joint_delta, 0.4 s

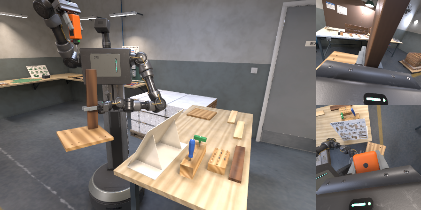R joints 147 8 -111 66 -69 57 101, 538 -39 735, 21 38 -90, 88 -47 0, 42. L joints 24 23 -62 116 5 -17 -151, 480 -63 306, 57 -82 4, -82 -58 -2, 17. Torso joints 877. Base. Camera 1469 293 636, -95 7 -30, 7 100 1

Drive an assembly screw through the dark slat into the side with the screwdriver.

R503505507509498496505490 L498499499503505504487484 B500500500
